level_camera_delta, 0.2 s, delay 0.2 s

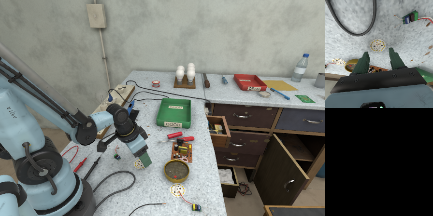R -70 458 434, 25 95 18, -57 0 82, 56. Camera 490, 0 51 86, 100 0 0

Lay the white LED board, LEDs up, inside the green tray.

R500515500500500500500
